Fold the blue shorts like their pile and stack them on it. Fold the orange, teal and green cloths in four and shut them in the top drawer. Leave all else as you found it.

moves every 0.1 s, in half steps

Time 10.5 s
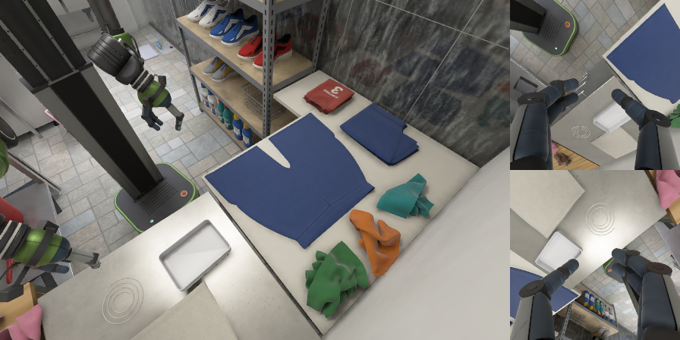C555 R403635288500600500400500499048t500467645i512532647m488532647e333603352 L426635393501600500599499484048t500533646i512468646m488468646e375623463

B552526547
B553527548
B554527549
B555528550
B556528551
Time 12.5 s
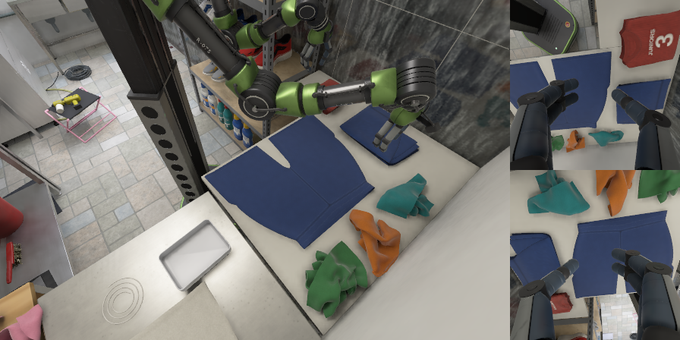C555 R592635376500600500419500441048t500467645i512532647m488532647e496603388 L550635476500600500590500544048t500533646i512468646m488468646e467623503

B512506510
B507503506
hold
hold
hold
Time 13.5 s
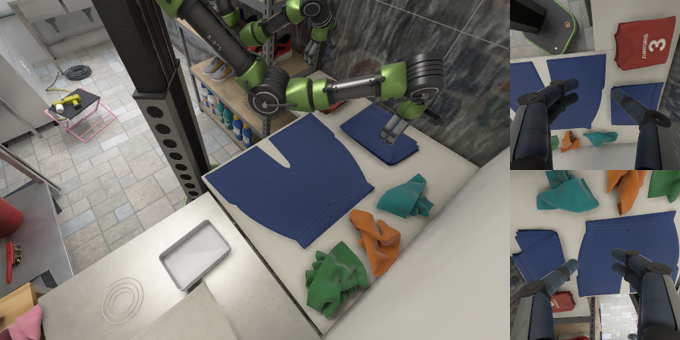C555 R597635381500600500420500439048t500467645i512532647m488532647e502603391 L553635480500600500589500546048t500533646i512468646m488468646e470622505

R496516501e502518500 L496518501e502520500
R494532501e502532500 L496534501e502534500
R496546501e502544500 L496548501e502546500
R498560500e502552500 L498562502e500554500
R498568502e502556500 L498568502e498558502
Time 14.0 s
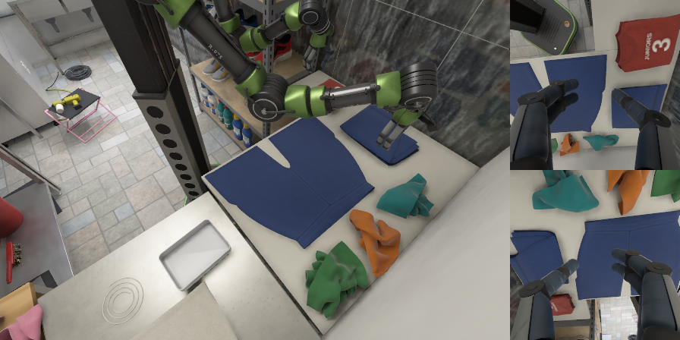C555 R596642381500600500420500439048t500467645i512532647m488532647e501609391 L552642479501600500589499546048t500533646i512468646m488468646e470629505

R498564502e502556500 L498564502e500558500
R498560502e502556500 L498558500e502556500
R496556503e502554500 L496556501e502556500
R496552501e504554499 L496552501e504556499
R498552500e504554499 L496554503e504556499
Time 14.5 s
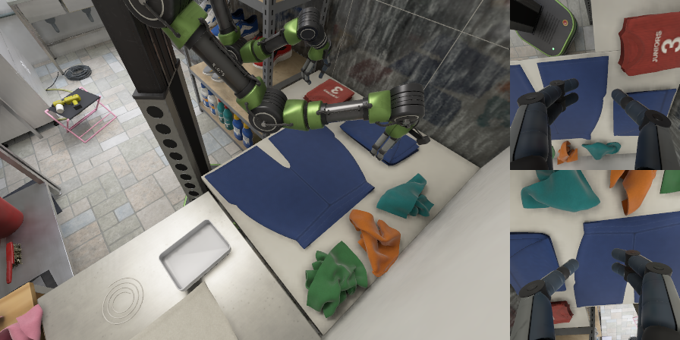C555 R596654381500600500420500439048t500467645i512532647m488532647e501621391 L552654479501600500589499546048t500533646i512468646m488468646e469640506

R498554500e504554499 L498554502e504556499
R498554502e504554499 L498556502e504556499
R498554502e502554500 L498556502e504556499
R498554502e504554499 L498554500e504556499
R498554502e504554499 L498554500e504556499
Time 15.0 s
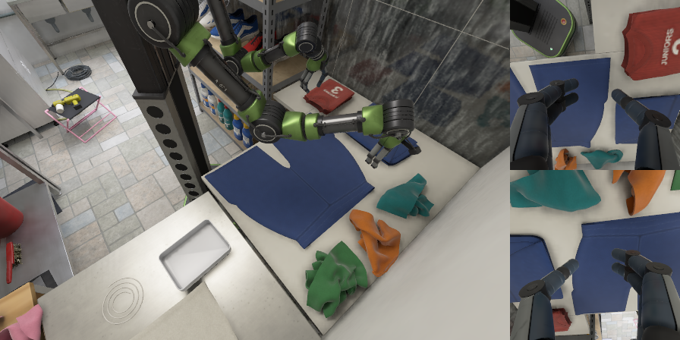C555 R596665381500600500420500439048t500467645i512532647m488532647e501632391 L553665480500600500589499546048t500533646i512468646m488468646e469652505

R496556501e502554500 L498556500e502556500
R496554501e502554500 L498556502e502556500
R496552501e502554500 L498554502e502556500
R498546502e504552499 L496548503e505556497
R498536502e506546499 L496536501e507550496
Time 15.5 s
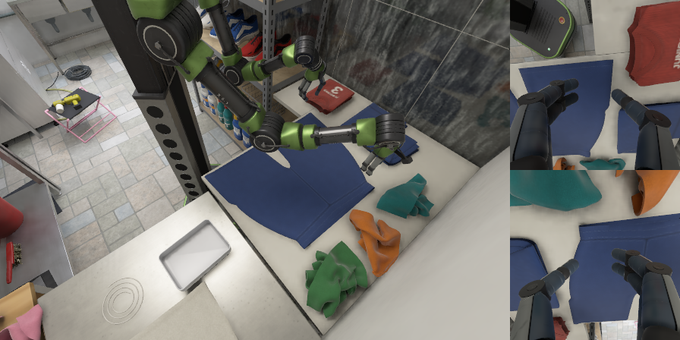C555 R596676381500600500420500439048t500467645i512532647m488532647e501643391 L553676480501600500589499546048t500533646i512468646m488468646e469663505

L498522500
hold
hold
hold
hold
R498516500 L502516502
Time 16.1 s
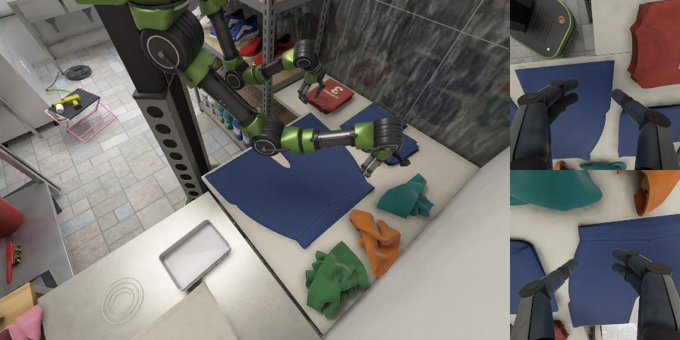C555 R596679381500600500420500439048t500467645i512532647m488532647e502647391 L552679479501600500589499546048t500533646i512468646m488468646e470667505

R500534500 L506534501
R502558500 L514558499
R504576501 L518574498
R504582501 L520582496
R502582502 L518582498
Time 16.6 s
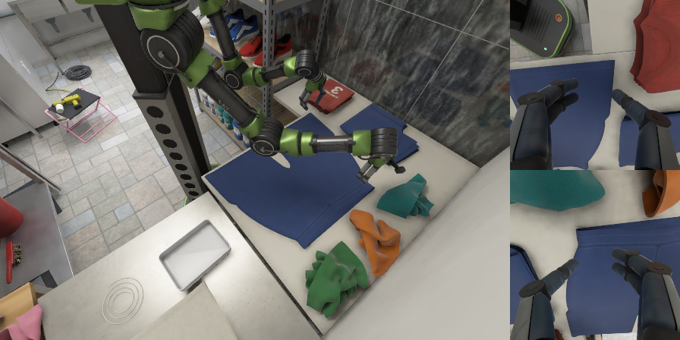C555 R597689381500600501420500439048t500467645i512532647m488532647e501648391 L555689479500600500589500546048t500533646i512468646m488468646e468667506

R502574500498498500500 L514576499
R500566500 L510568500
R500556500 L506558499
R498548500 L502548500
R498542500 L500542500
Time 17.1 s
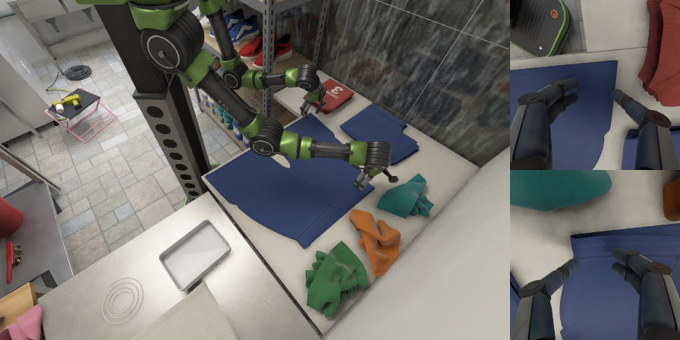C555 R598703380499600500421499439048t500467645i512532647m488532647e500648392 L558703478500600500589500546048t500533646i512468646m488468646e467668507

R496538503 L498536502500500500500
R498532502 L498532502
R498526502 L498526502
R498516502 L498520500
R498510500
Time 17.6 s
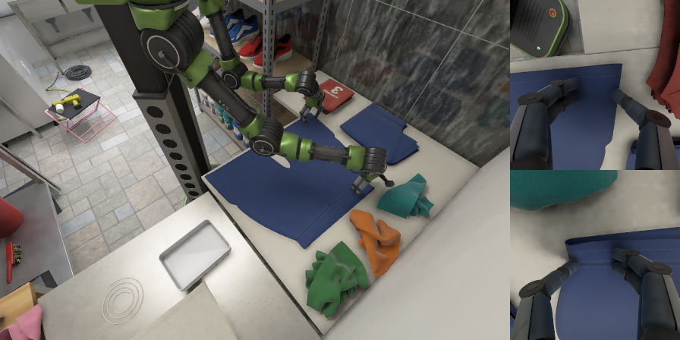C555 R598709381500600500421499439048t500467645i512532647m488532647e500648392 L558709479500600500589500546048t500533646i512468646m488468646e466668508

L498506500
Rt500499500
hold
Li500499501m500499501
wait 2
R498506500 L498504500m500498501
R498510500 L498508500i500498501
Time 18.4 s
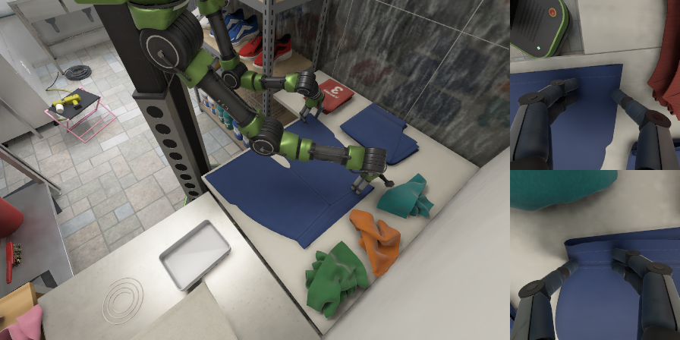C555 R598709381500600499421499439048t500467645i512532646m488532646e501648392 L558709478500600500589500546047t500533646i512469647m488469647e466668508

R498512500 L498510500
R496514501 L498512500
Rt500499501
R498514500
Rt500499501 Lm500497501
Li500497501
Ri500500501
hold
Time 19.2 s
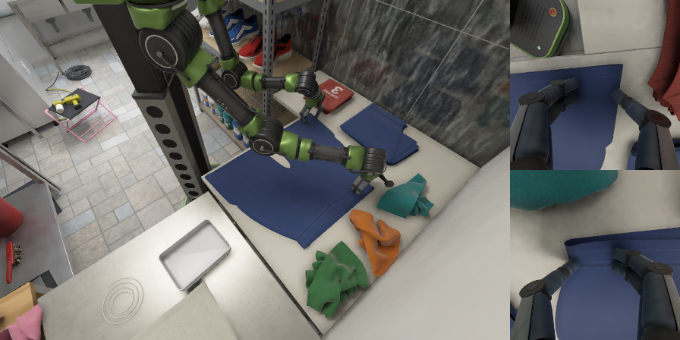C555 R598709381500600499421500439048t500468646i512532646m488532646e501648391 L558709478500600500589500546047t500533646i512469647m488469647e466668507

Rt500504501i500497501m500496501 Lt500496500i500503500m500503500
R496510499t500505500i500495500 L496510499t500495500i500505500m500505500
R493508497t500505500m500495500 L494508499t500495500
R491508496t500506500i500495500m500494500 L491506498t500495500
R489508496t500506500i500495500 L491506498t500495500i500505500m500505500
R489508496t500506500i500495500m500495500 L491506498t500495500
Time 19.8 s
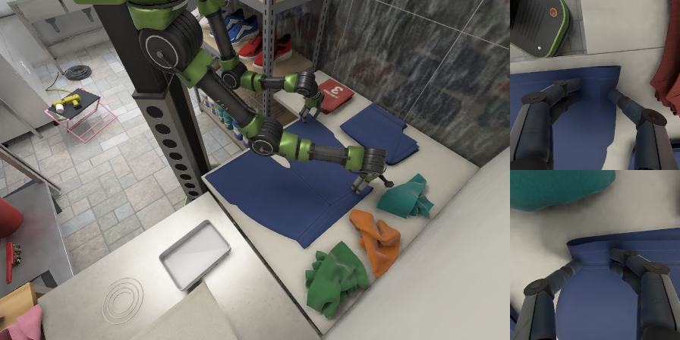C555 R597709380500600500421500439038t500473646i512528646m488528647e500648391 L557709478500600500589500546037t500527646i512473646m488473646e466668508

R489508496t500506500i500495500m500495500 L491506498t500495500i500504500m500504500
R489508494t500506500i500495500m500495500 L489506498t500495500i500504500m500504500
R489508494t500506500i500495500m500495500 L489506498t500495500i500504501m500504501
R489508494t500506499i500496500m500495500 L489506496t500495500i500504501m500504501
R489508496t500506499i500496500m500495500 L489506496t500495500i500504501m500504501
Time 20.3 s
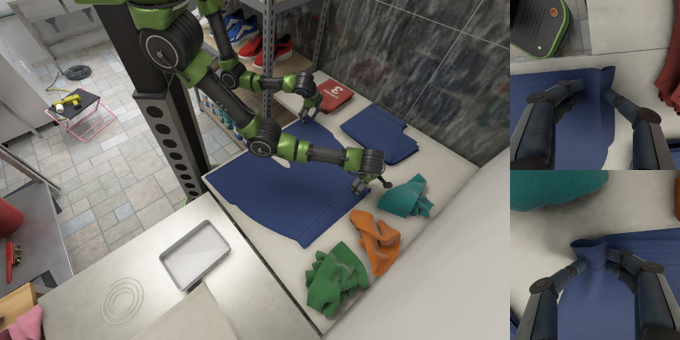C555 R596709379500600500421500439026t500480646i512522646m488522647e499649391 L556709477500600500589500546025t500520646i512479646m488479646e464668508

R489508496t500506500i500496500m500495500 Lt500495500i500504500m500504500
R489508496500500500500i500496500m500495500 L491508498t500495500i500504500m500504500
R489506496t500505500m500495500 L489506498t500495500i500504500m500504500
R489508496t500505500i500496501m500495500 L489506496t500495500i500504501m500504501
R491508496t500506500m500495500 Lt500494500i500504501m500504501
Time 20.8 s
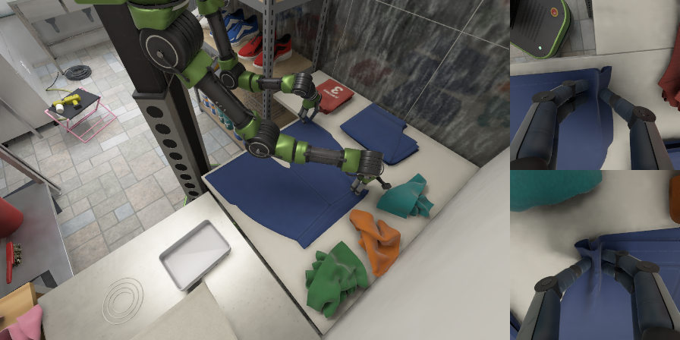C555 R595709378501600500421500439014t500486646i512517646m488516646e497650391 L554709476501600500589499546014t500515646i512484646m488484646e463668508

Rt500505500i500496501m500495500 Lt500499499i500504500m500505500
Rt500506500i500496500m500495500 L494508501i500505500m500506500
Rt500506500i500495500m500495500 Li500506500m500506500
Rt500502500i500495500m500495500 Lm500501500
Rt500500499i500495500m500494500 Lt500499500i500506500
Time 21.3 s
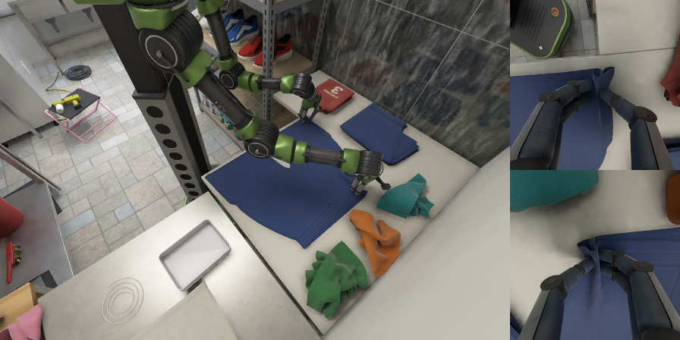C555 R594709378501600500421500439005t500490647i512513647m488512647e497651391 L554709476501600500589500546011t500516646i512489647m488487647e463668508

Ri500494499m500493499 Li500507499m500500499
Ri500493499m500498499 Lt500495498i500505498m500505498
Lt500485494i500511495m500513496
Rt500506497i500496498m500495498 Lt500476488i500517491m500519492
Rt500515493i500489495m500488495 Lt500477488i500517491m500518492
